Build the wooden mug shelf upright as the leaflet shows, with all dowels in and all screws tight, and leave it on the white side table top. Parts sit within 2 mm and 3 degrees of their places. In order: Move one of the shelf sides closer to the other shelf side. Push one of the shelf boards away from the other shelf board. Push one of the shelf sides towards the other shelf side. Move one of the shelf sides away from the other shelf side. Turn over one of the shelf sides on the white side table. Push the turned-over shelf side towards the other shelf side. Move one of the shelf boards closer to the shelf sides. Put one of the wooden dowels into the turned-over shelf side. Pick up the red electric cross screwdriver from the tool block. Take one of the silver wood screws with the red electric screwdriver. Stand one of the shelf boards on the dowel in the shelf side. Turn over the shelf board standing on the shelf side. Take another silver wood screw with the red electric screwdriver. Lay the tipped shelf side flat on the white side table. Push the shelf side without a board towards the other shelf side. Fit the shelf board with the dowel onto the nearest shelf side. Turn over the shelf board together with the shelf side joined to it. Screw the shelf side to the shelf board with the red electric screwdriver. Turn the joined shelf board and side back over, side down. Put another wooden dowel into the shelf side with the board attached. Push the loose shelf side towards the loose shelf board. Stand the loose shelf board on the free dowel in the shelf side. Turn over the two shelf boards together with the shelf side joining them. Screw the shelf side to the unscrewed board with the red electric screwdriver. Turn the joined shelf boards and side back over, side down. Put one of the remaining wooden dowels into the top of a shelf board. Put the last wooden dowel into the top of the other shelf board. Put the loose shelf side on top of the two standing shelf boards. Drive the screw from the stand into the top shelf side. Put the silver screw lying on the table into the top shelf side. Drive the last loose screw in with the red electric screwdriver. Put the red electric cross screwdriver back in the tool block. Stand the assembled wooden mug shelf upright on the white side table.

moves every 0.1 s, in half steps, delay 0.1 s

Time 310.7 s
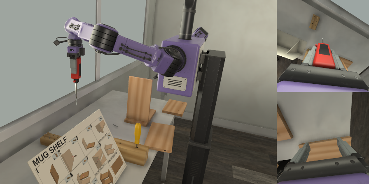C520 R560655661500600500533500594090e611534661 L426578532500600499509501600046e469525460

L580408552
L558432539
hold
L513484508
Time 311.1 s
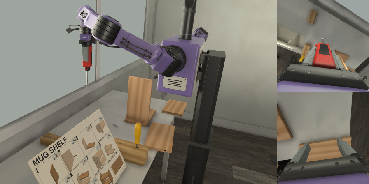C520 R560655662500600500533500594090e611534661 L438564540500600499509501600046e471518464

hold
hold
hold
B498500502
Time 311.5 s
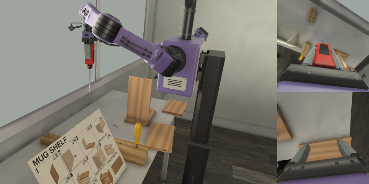C520 R560655661500600500533500594090e611534661 L440563541500600499509501600046e471517464

B491500506
B481500512
B471500516
L510494493503500501500 B461500519
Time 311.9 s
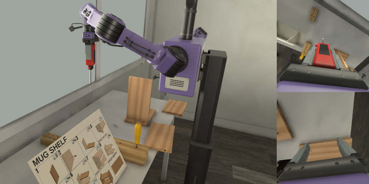C520 R559656660501600500530500595090e611534661 L442563536501600499506501600046e477517460

B453500524
B445499531
R502500499 L504496499 B439499537
B435499541
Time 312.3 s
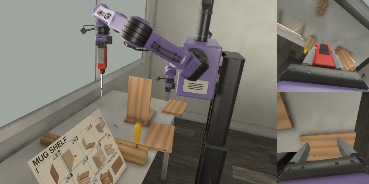C520 R567655653500600500522500597090e618534659 L462563519500600500497500600046e502518446

B432498544
R500500500500498500500 B430498548
B430498547
R500500502 B431498546
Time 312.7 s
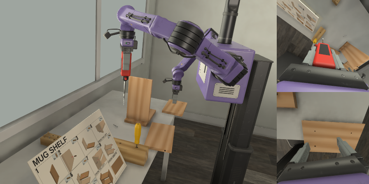C520 R579655643500600500509500600090e629534656 L492563497500600500484500599046e542518430

B434498546
B439498544
B445499539
B451499534
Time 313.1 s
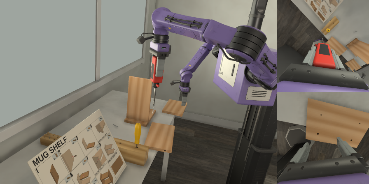C520 R592655636500600500495500600090e640534655 L526562479500600500471500596046e583518420

B459499529
B469500523
R498502502 B479500514
R498502502 L494500503 B489500508
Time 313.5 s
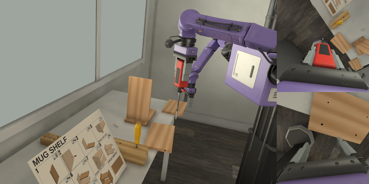C520 R601655632500600500487500599090e646534655 L548562470500600500463500593046e610518416

hold
L494500501
hold
hold
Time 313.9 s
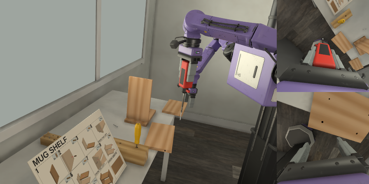C520 R602655632501600500485500599090e648534655 L551563470500600500462500593046e614518416

hold
hold
hold
hold
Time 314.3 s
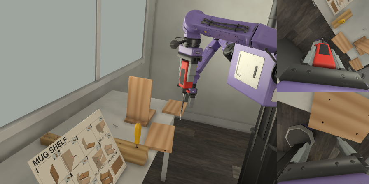C520 R602655632500600500485500599090e647534655 L551562469500600500462500592046e614518415

R495508479509490509460 L494490469
R492516458518482519500 L490482440
R486522440525474526500 L486474413
R483524431526472530500 L485474403
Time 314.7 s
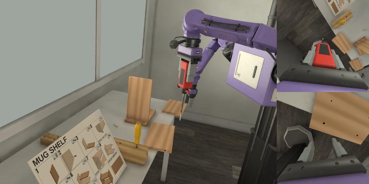C520 R601657630497600504481496598050e646535655 L550562466500600500462500592046e615518414

R479522429528470530500 L483474401
R478522428528470532500 L482474407
R477522430528468532500 L487480434
R478522428528470532500
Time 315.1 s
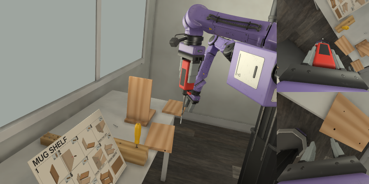C520 R599661619480597517468477592050e640545657 L547558450500600501462500592046e620517411

R478520426528470532500
R478520422528470532500
R477518420528472532500
R479518418528472532500e442618452
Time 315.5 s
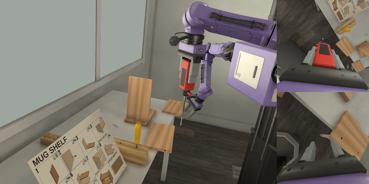C520 R595664607461588527459457580050e629560654 L546557446500600500462500592046e621516410

R477516414528474532500
R478514412530474532500
R478512410530476532500
R478512408530476532500
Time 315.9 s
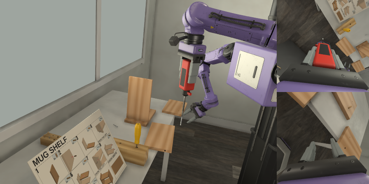C520 R591667594442575532457438565050e619579646 L546557446500600500462500592046e621516410

R479510404530476532500e467600403
R477510400530476534500e476594398
R478508398532478535500e486588395
R478506396530480534500e495580392
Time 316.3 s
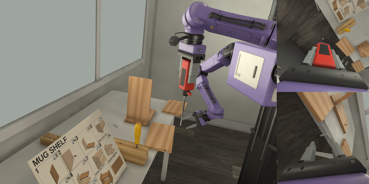C520 R587669579425557534462421548050e613596631 L546557446500600500462500592046e621516410

R478504394530480534500e504572394
R478506392530480532500e514564395
R476506392532478535500e526560399
R476504392532478535500e540554402
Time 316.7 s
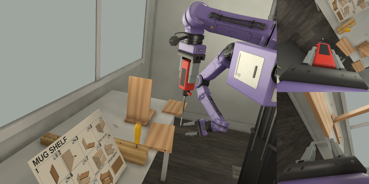C520 R583670562412535533474408529050e613608614 L546557446500600500462500592046e621516410

R472504391532478535500e538546402
R466504396530480532500
R443504415526482528500
R424504439519486521500
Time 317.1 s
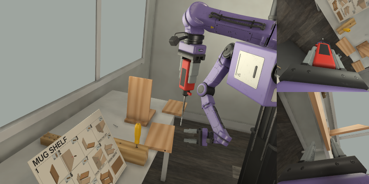C520 R579671545404512527490401510050e618616597 L546557446500600500462500592046e621516410

R432502466512490514500
R458502484
hold
R496498499
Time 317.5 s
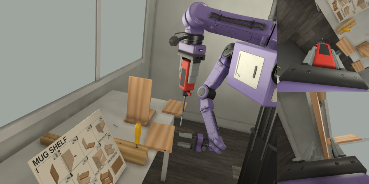C520 R569672537402500522500400500050e616616587 L546557446500600500462500592046e621516410

hold
hold
R477500505
R456500508
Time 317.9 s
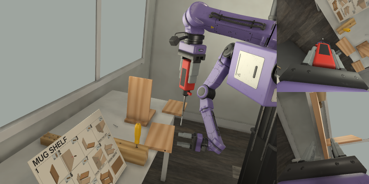C520 R568672537402500521500400500050e615616587 L546557446500600500462500592046e621516410

R440500514
R435500515500498498500
R438500514
R442500512
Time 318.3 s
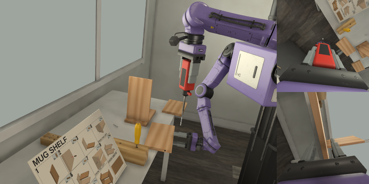C520 R560672538402500521500400500050e611614588 L546557446500600500462500592046e621516410

R452500510e487492504
R460498509
R475498507
hold
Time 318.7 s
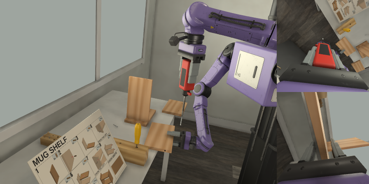C520 R552672540402500521500400500050e608612588 L546557446500600500462500592046e621516410

hold
R500500500
hold
hold
R502500500500500500460
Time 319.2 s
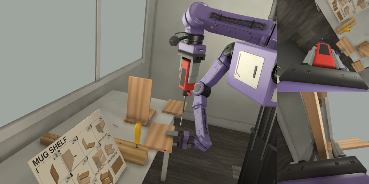C520 R550672540402501521499400500050e608612589 L546557446500600500462500592046e621516410

R502500500500500500460
R502500500500500500464
hold
hold
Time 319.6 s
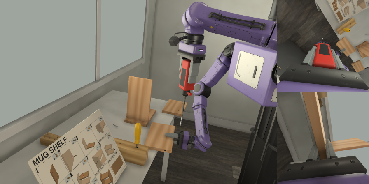C520 R550672540402500521500400500022e608612588 L546557446500600500462500592046e621516410

hold
hold
hold
hold
hold
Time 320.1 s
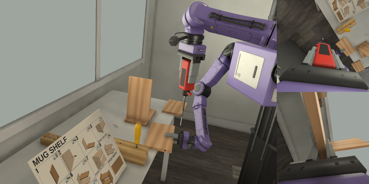C520 R550672540402500521500400500022e608612588 L546557446500600500462500592046e621516410

hold
hold
R508458499496500499500 L502480500
R519418496492500499500 L502464500
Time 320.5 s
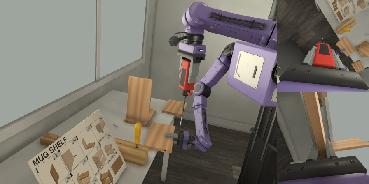C520 R550672540402500521500400500022e608612588 L546557446500600500462500592046e621516410

R538392491480498501500e484480571 L502448502
R560392486469494502500 L504444503
R579404481461492503500 L504444503
R588414478455490502500 L504444501
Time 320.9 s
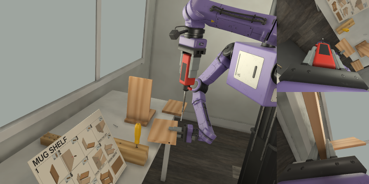C520 R555659539402504519497400508022e606609598 L546551446501600500462500592046e621514412

R590420478453488502500 L502444500
R590422478453488502500 L502444500
R590422478453488502500 L502444500
R592422478453488502500 L504444503
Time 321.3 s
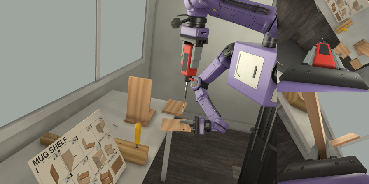C520 R570646536401509511495406533022e608609605 L546542446500600500462500592046e621509415

R592422476453488502500 L502444500
R592422476454488500500 L502444500
R592422476454490500500 L502444500
R586424477456490500500 L502448502
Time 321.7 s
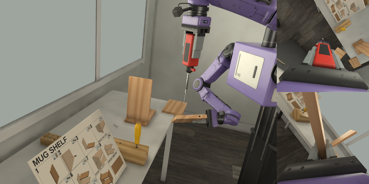C520 R584635532401512502491417555022e613611609 L546533446500600500462500592046e621505419

R563444484467492502500 L502462500
R536466491
L502490500
hold
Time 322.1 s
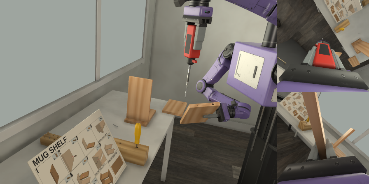C520 R596625529401513495487429570022e619613609 L546527446500600500462500593046e621502423

hold
hold
B500500498
R502498500499500504500 B500500492
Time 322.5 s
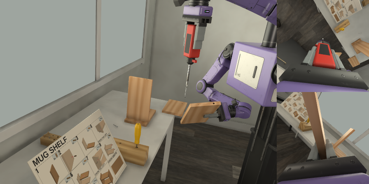C520 R596625529401513495487430570022e619613609 L546527446500600500462500592046e621502423

B500500483
B500500473
L500496504 B499500465
L499496506 B499500457
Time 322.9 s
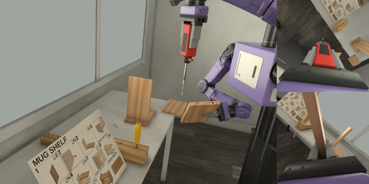C520 R596625532401512499491430571022e623613611 L543527451500600500466500594046e617502425

R502496504 B499500449
R502496504500502502500 B500500442
B499500436
B499500430
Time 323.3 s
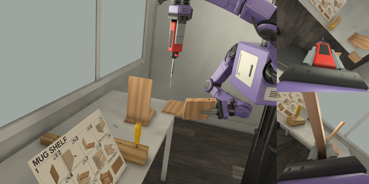C520 R598625542402512513501430571022e636613617 L534527470500600500480500598046e603502434

L502498502 B499500425
L505496503 B499500421
B499500419
B499500416
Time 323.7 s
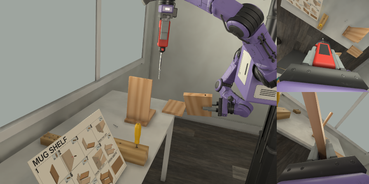C520 R604625558407512535517430569022e657613622 L525527501500600500501500600046e585502451

B499500415
B499500415
B499500416
B499500418
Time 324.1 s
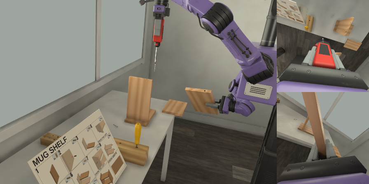C520 R614625573418512556533430563022e682613622 L524527537500600500526500597046e570502474

B499500421
B499500425
B499500430
B499500435
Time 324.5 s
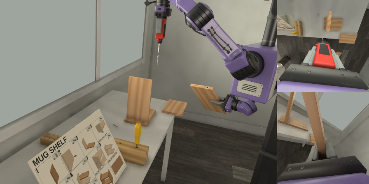C520 R627625584434512574547430554022e704613617 L532527571500600500548500588046e561502498

B500500442
B500500449
L500498497 B500500457
B499500464
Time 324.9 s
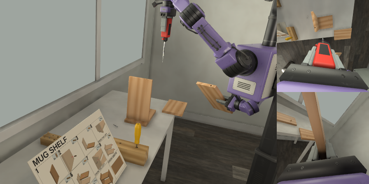C520 R638625591448512584556430545022e720613609 L542527594500600500562500578046e558502517

L499498494 B499500473
R499496497 B500500482
L499496494 B500500492
R497498498 B504500502
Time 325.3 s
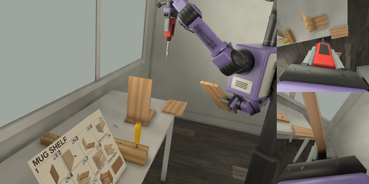C520 R644625593455512588559430540022e727613605 L548527604500600500569500573046e558502527

B514500515
R498498499 L498498499 B527501529
R495500504502498501500 L493502503 B539502541
B549502550
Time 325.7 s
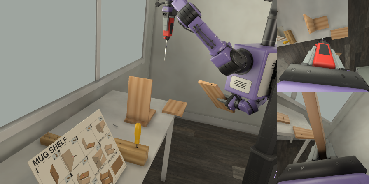C520 R639625596452511587558430542022e721613611 L543526603500600500566500575046e555502527

B557503557
B563504565
B566504568
B565504566
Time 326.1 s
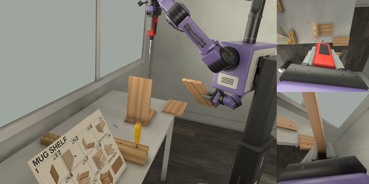C520 R613625609437512577550430551022e692613637 L517527600500600500552500585046e543502526

L499498496 B562504563
B557503558
B549503549
B539502539
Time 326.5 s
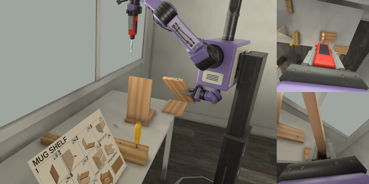C520 R582625618424512564539430560022e655613660 L489527591501600500536500593046e529502523

L509494496 B527501527
B514501513
R509494499 L513492502
hold
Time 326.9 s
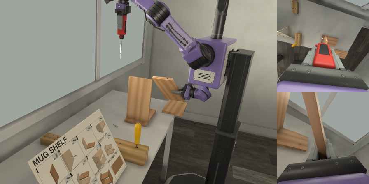C520 R567625620419512557534430563022e636613668 L476527585501600500527500596046e522502521

hold
hold
hold
hold
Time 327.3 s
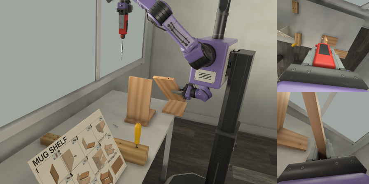C520 R568625619419512557534430563022e636613668 L478526585500600500527500596046e522502521

L502498499
hold
hold
hold
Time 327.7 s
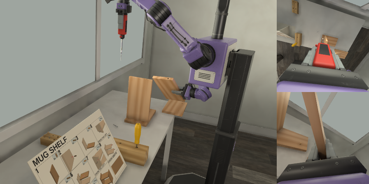C520 R568625619419512557534430563022e636613669 L478527585500600500527500596046e522502521

hold
R492488491491496512500 L479502464 B500500500
R485476483478490522500 L460504428
R473468478469486530500 L444508396
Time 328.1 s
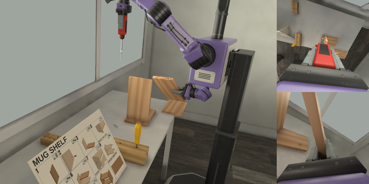C520 R568625619418511557535431564022e636613669 L477527584500600500527500596046e522502520

R463466480465484532500e441478523 L435510385
R445472488465484532500e436470526 L433512382
R429476498463486531500e422458529 L432512384
R412480508462486529500e401440533 L436510387
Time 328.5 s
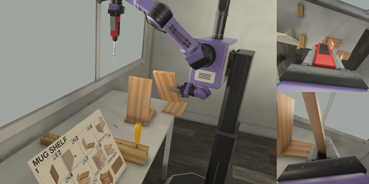C520 R562620616413507548538451578022e627609672 L467529567501600500527500596046e522504512

R397484514461486528500e388424534 L436510387
R384490519461486528500e386412532 L435510385
R377496524460486526500e399408525 L434512383
R384510524463486524500e419422515 L434510383
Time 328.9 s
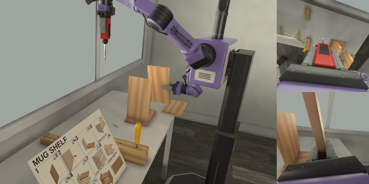C520 R547618618408504539537476590022e610599677 L456531549501600500527500596046e522506507

R400526524468488521500 L435510385
R436544517479492515500 L436508387
R467552510 L439508392
R489542504 L458504420
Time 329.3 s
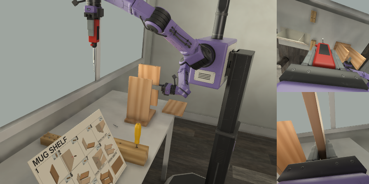C520 R530622621405499532532498595022e599589678 L445533530501600500527499596046e520509508

R498526501
L494496485
hold
hold
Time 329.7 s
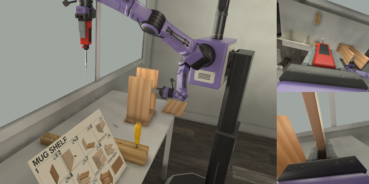C520 R528627621405499532532500595022e598590677 L439534520501600500527500596046e517512514

hold
R501496502
R501500502
R502506503499502503500
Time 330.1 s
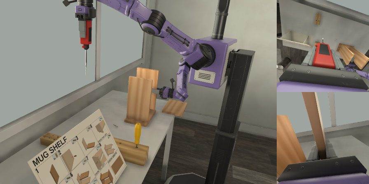C520 R528628621405500532532500595022e598590677 L439534521500600500527500596046e516512515

R503510505
R502512503
R501512502
R502514499
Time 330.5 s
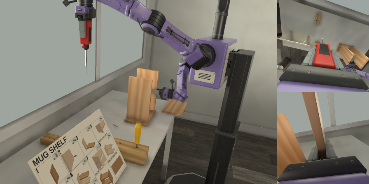C520 R528629622406499533533500594022e598590676 L439534521500600500527500596046e516512515

R503514501
R503514501
R501514502
R501512502501500502500
